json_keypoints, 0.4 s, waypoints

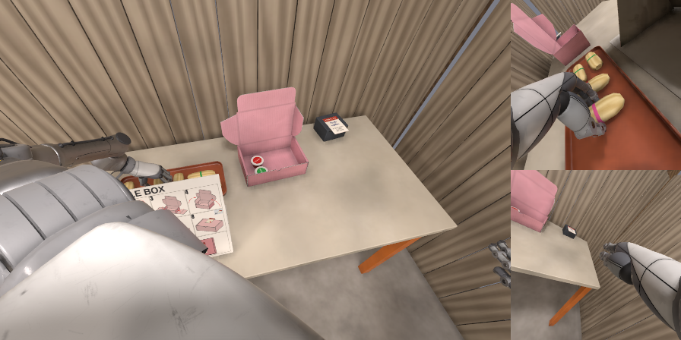R 497 -298 1041, 30 17 -94, 82 47 34, 36, tips 30 105 101, 29 152 109, 5 162 115, -19 157 105. L 261 688 800, 0 0 -100, -81 59 0, 41, tips 14 -21 134, 25 -78 136, 6 -79 135, -11 -78 132. Base. Head 39 52. Camera 110 49 1582, 48 39 -79, 63 -78 0
{"right": {"points": [461.4, -318.8, 1153.6, 474.3, -311.3, 1031.3, 519.7, -285.3, 1050.4], "thumb": [30.5, 104.9, 100.8], "index": [28.7, 151.6, 108.9], "middle": [4.6, 162.0, 114.9], "ring": [-19.1, 156.7, 105.0]}, "left": {"points": [261.4, 688.2, 920.0, 236.2, 706.0, 800.1, 285.6, 670.2, 800.0], "thumb": [13.7, -21.3, 134.3], "index": [24.7, -78.3, 135.6], "middle": [6.5, -78.8, 135.1], "ring": [-11.1, -77.8, 131.5]}, "base": [0.0, 0.0, 0.000], "head": [0.684, 0.904]}

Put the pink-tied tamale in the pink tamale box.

{"right": {"points": [461.6, -319.2, 1153.7, 474.3, -311.4, 1031.4, 519.6, -284.8, 1050.7], "thumb": [30.2, 104.6, 100.3], "index": [28.4, 155.3, 104.3], "middle": [4.6, 165.5, 110.3], "ring": [-18.7, 156.4, 105.8]}, "left": {"points": [261.5, 688.2, 930.0, 242.5, 701.4, 810.1, 279.3, 674.8, 810.0], "thumb": [15.1, -37.7, 131.0], "index": [23.9, -69.8, 133.5], "middle": [6.5, -74.5, 133.9], "ring": [-11.1, -75.8, 131.1]}, "base": [-0.1, 0.1, 0.001]}
